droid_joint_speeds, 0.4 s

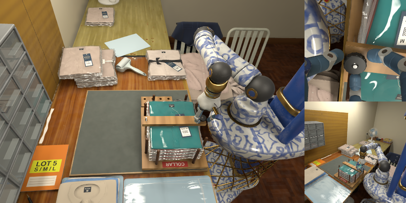R joints 61 79 118 144 119 -96 -68, 293 46 166, 0 0 -100, 90 -43 0, 37, tips 0 -27 147, 23 14 146, -23 13 146. Torso joints 500. Base. Camera 609 549 856, -12 -66 -74, -99 11 5

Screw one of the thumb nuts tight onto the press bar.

[0.00, -0.01, 0.00, 0.01, 0.00, 0.01, -2.14, 0.73, 0.000, 0.000, 0.000, 0.000, 0.000, 0.000, 0.000, 0.000, 0.000, 0.000, 0.000, 0.000, 0.000]
